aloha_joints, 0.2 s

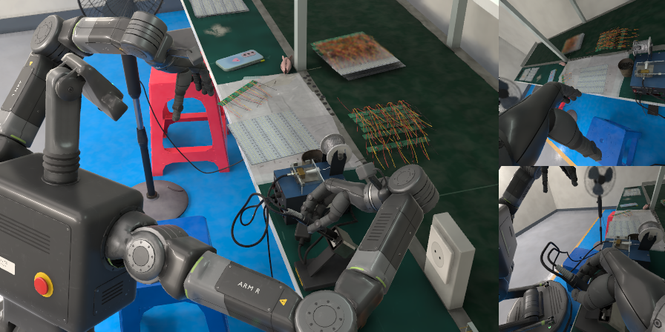R joints -16 86 52 92 148 -101 -20, 356 -396 150, -52 50 -69, 65 76 6, 18, tips 15 29 125, 20 63 125, 5 61 125, -12 60 121, -28 57 109. L joints 144 4 -70 93 -91 110 -91, 430 -75 291, 0 0 -100, -100 0 0, 96, tips 15 12 123, 21 -106 124, 4 -106 125, -13 -107 122, -28 -104 102. Torso joints 94. Camera -507 -830 999, 67 44 -59, 53 -85 -4
[2.509, 0.070, -1.229, 1.630, -1.584, 1.912, -1.591, 1.00, 0.015, 0.012, 0.123, 0.021, -0.106, 0.124, 0.004, -0.106, 0.125, -0.013, -0.107, 0.122, -0.028, -0.104, 0.102, -0.288, 1.503, 0.902, 1.608, 2.576, -1.759, -0.341, 0.19, 0.015, 0.029, 0.125, 0.020, 0.063, 0.125, 0.005, 0.061, 0.125, -0.012, 0.060, 0.121, -0.028, 0.057, 0.109, 0.094]

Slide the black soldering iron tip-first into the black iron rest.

[2.509, 0.070, -1.229, 1.630, -1.584, 1.912, -1.590, 1.00, 0.015, 0.012, 0.123, 0.021, -0.106, 0.124, 0.004, -0.106, 0.125, -0.013, -0.107, 0.122, -0.028, -0.104, 0.102, -0.294, 1.511, 0.891, 1.592, 2.578, -1.758, -0.362, 0.03, 0.012, 0.054, 0.115, 0.020, 0.049, 0.121, 0.004, 0.053, 0.122, -0.012, 0.056, 0.120, -0.027, 0.058, 0.109, 0.094]
